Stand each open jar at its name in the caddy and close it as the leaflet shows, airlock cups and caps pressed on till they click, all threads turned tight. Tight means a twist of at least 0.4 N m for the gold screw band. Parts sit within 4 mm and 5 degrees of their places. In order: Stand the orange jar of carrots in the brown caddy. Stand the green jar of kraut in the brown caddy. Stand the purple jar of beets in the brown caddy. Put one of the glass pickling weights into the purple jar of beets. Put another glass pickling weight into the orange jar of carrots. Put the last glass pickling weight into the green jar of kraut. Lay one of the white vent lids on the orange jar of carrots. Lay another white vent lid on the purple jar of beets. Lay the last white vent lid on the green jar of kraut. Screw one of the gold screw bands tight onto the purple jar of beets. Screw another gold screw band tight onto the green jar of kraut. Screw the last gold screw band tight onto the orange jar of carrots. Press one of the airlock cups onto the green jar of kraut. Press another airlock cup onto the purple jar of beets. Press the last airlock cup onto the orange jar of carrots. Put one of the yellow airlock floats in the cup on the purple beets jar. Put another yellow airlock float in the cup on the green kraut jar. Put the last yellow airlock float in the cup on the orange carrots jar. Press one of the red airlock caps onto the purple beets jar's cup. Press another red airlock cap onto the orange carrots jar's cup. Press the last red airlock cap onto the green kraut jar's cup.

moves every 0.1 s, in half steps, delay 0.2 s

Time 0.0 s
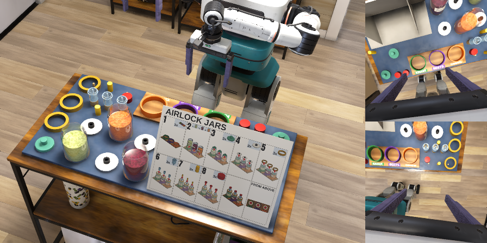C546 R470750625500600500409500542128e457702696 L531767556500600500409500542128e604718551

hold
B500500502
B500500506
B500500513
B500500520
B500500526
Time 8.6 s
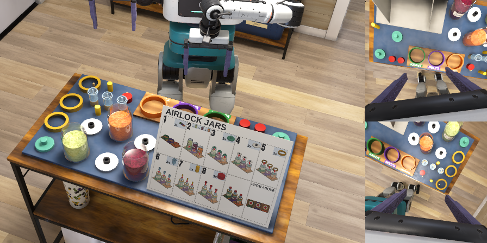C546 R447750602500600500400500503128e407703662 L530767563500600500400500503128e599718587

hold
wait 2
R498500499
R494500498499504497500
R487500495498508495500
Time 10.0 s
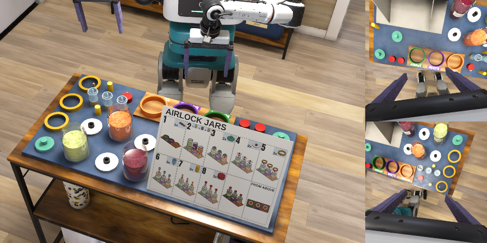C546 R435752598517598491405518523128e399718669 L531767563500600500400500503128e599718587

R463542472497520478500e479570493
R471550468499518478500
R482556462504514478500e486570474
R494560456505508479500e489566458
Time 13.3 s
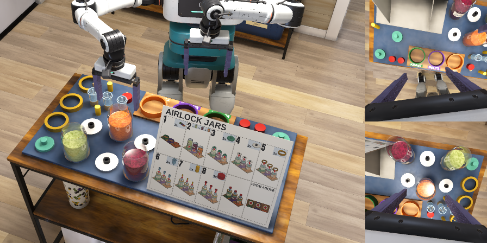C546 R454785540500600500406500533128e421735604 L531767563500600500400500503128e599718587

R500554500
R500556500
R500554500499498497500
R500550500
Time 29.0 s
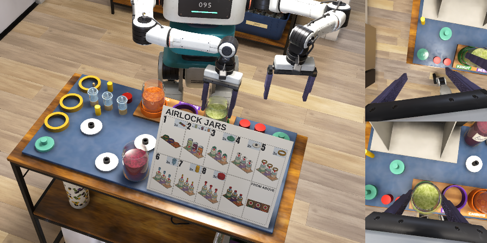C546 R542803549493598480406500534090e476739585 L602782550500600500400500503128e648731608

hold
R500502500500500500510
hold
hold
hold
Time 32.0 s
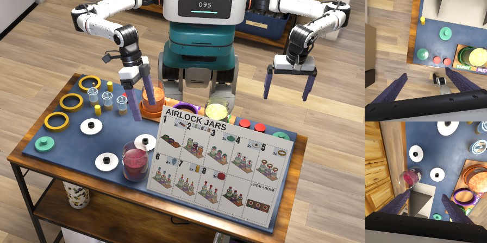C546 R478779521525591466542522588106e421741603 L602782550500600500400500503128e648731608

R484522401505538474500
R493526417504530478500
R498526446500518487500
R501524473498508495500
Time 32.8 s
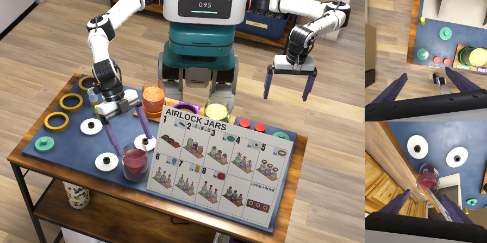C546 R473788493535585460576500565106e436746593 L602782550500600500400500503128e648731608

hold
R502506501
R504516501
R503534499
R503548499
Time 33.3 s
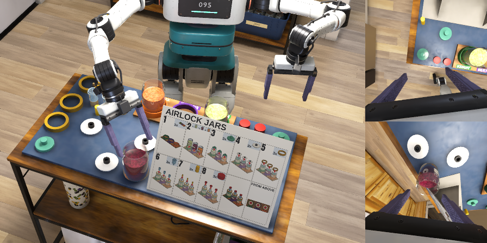C546 R473790493535585460576500565106e436747593 L602782550500600500400500503128e648731608

R502556501
R500556500
R500546500
R500532500
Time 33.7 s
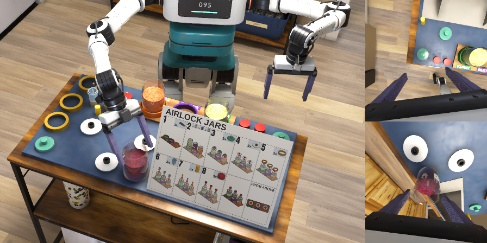C546 R473802493535585460576500565106e435753594 L602782550500600500400500503128e648731608

R500516500
R500506500
R500502500
R500500500502500501471
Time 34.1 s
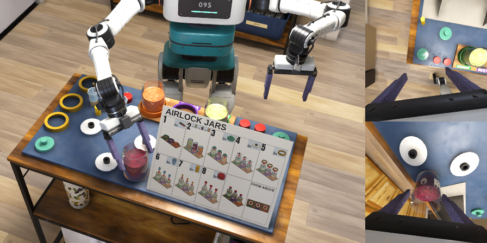C546 R473806493535585460576500565106e435755594 L602782550500600500400500503128e648731608

R500500500
hold
hold
hold
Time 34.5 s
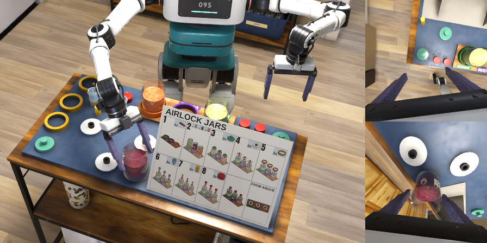C546 R473806493534585460576500565097e436755594 L602782550500600500400500503128e648731608

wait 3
R498492499
R499482502
R500456511
R504430525
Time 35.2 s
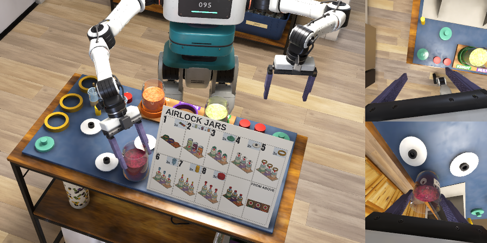C546 R473806493534585461576500565089e435754594 L602782550500600500400500503128e648731608

R504416548
R508418567
R511424576
R516430580e449476541
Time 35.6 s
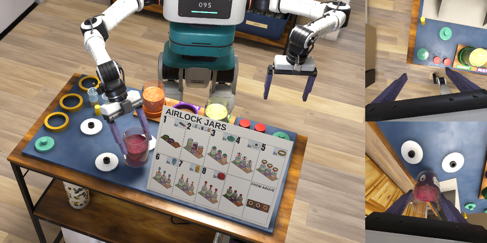C546 R474792501534585460576500565089e429750597 L602782550500600500400500503128e648731608

R525434581e456472540
R530438583
R536444583
R541448582
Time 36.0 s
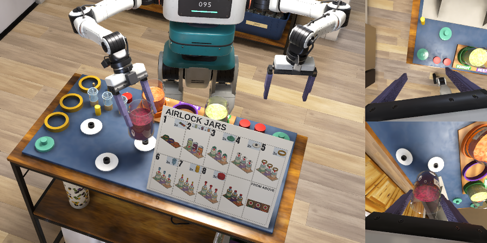C546 R479776521534585460576500565089e416744607 L602782550500600500400500503128e648731608

R550454581
R559458578
R568472577
R574484573
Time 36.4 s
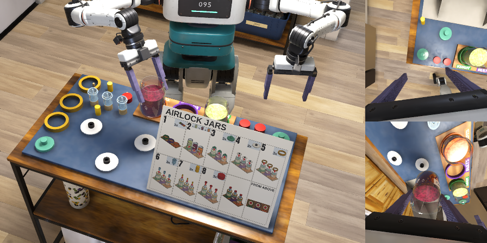C546 R487768537534585460576500565089e414741610 L602782550500600500400500503128e648731608

R577504565
R576524556
R567552545
R554570534e514520484
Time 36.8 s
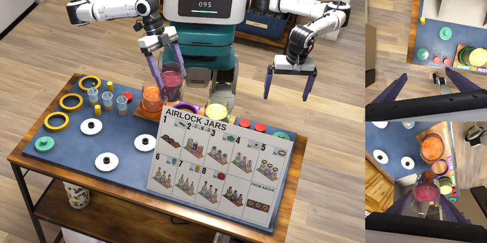C546 R506769553534585460576500565089e418738607 L602782550500600500400500503128e648731608

R535578521e508528490 L500500500
R517574512e499532497
R506556506e497524501
R501536503
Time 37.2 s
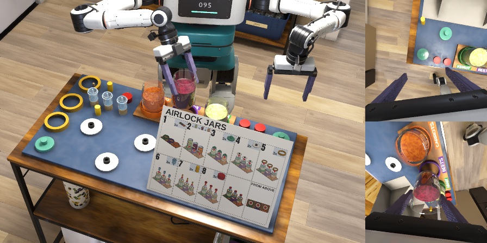C546 R514786558534585460576500565089e420744604 L602782550500600500400500503128e648731608

R500516500
R499504502
hold
hold
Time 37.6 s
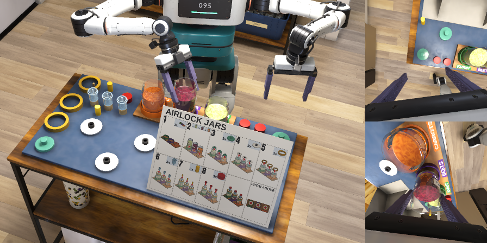C546 R514791559534585460576500565089e419747604 L602782550500600500400500503128e648732607

R500496500
hold
R500496500498500499500
R500502500
R499510502498500499500
R501518503
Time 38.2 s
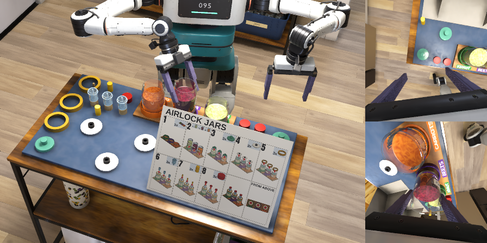C546 R514792558534585460576500565089e419747604 L602782550500600500400500503128e648732607

R501522503
R499522502
R500522500
R500524500
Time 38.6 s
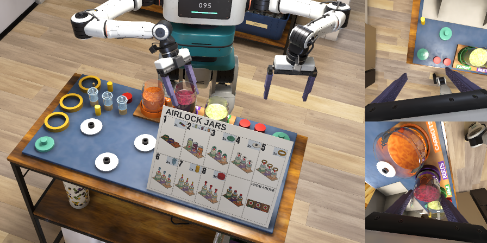C546 R515797559535585459576500565089e419749604 L602782550500600500400500503128e648732607

R499524502
R499514502
R499504502
hold
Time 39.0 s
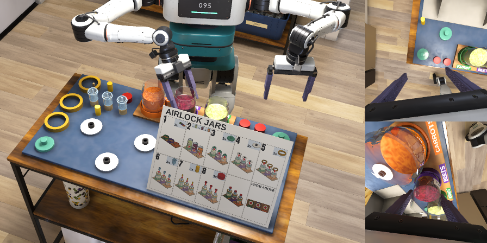C546 R515803559535585459576500565089e419753605 L602782550500600500400500503128e648732607

hold
R500502500500500500511 L495502496
L488506487498500499460
L473516469496502501460
L457524453493502502460
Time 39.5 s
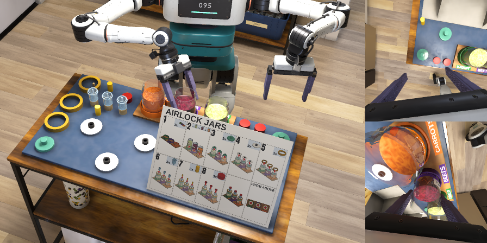C546 R515803558535585460576500565099e419753605 L601783549500600499400500503128e647732606

L444530438491502501500e455498459
L436536429489502500460
R500492500 L432540427489502500460
R500482500 L434544428489502500461
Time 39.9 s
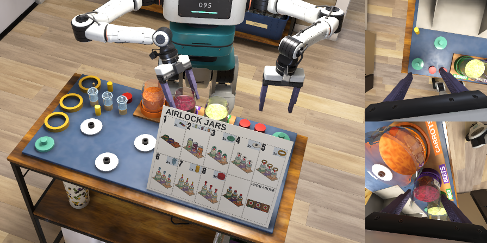C546 R515803559535585459576500565100e419753605 L589789536500600494400500505078e637732597

R500460500 L436546429487502500500
R499442502 L437548431487504502500
R499430502 L445552440489504502500
R494428498499498502460 L456552451491502501500
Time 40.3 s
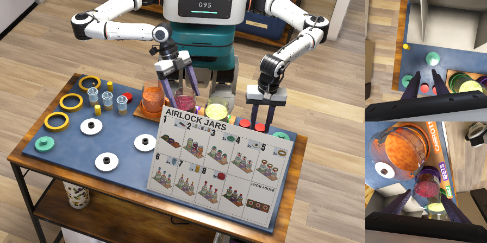C546 R514794559535584459576500565100e419749604 L575800520499599487400500507039e622737588

R469432491497490508460 L475544470494500500500
R438440482497484516460 L489534488
R411458475496476524460 L498518495e500504500
R394480469494468530466 L499508497e503496503
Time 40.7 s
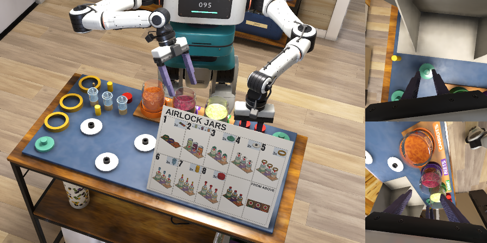C546 R507780557532586460571506570072e417742607 L569810513499599483400500507039e615742584

R387494466494464530500
R384502468493462532500
R386508468495460532500
R386512468495458532500e479500531 L502500501
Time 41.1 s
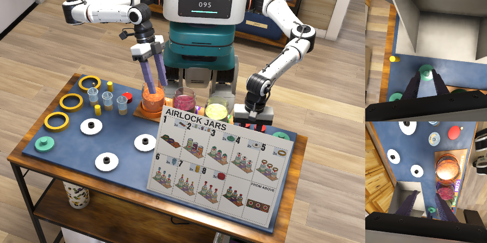C546 R483777549523590463547524585060e409741615 L569811513499598483400500507039e615742584

R387516466497456533500e482500526
R387518466497456533500e486502521
R386522468497454533500
R386524468499454534500
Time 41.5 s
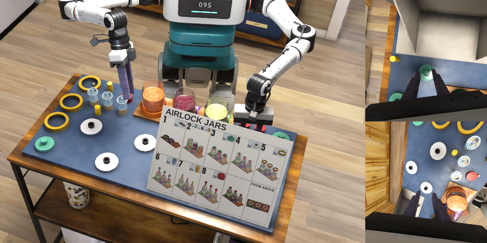C546 R461780543514593466514532594038e406741620 L569811513499598483400500507039e615742585

R389526467499454532500
R391526468502454530500
R391528468502456530500
R391532468503458529500
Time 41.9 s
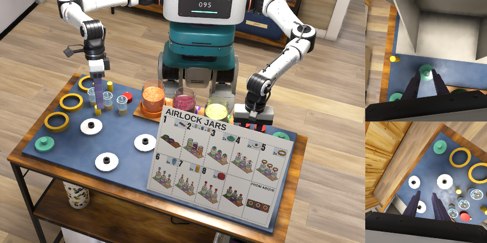C546 R433786535503595469469530590038e404743622 L569811513499598483400500507039e615742585

R391536468505458529500
R393538466505458527500
R395542467506462525500
R399546468506464525500
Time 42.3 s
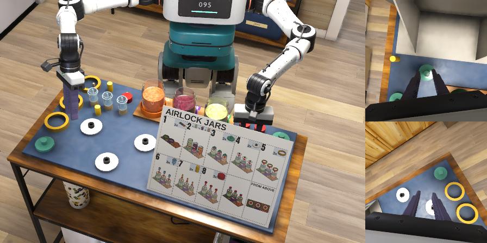C546 R411793528494596472440519578038e405744621 L569811513499598483400500507039e615742585

R413550471505468523500
R430552477504476518500
R459544485502486511500
R484532490500494506500
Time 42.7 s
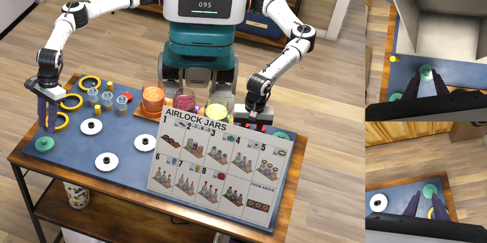C546 R389805522485595474419503559038e410747613 L569811513499598483400500507039e615742585

R498520495
R501510498
hold
hold
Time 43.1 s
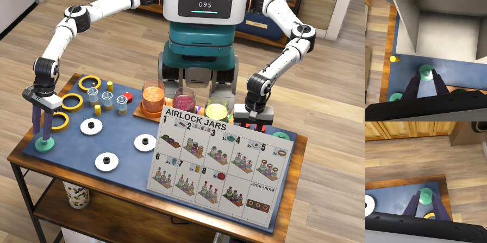C546 R387810521483595474417501556038e411749612 L569811513499598483400500507039e615742585

hold
L499506502
L499514502
L499528502
L497538501
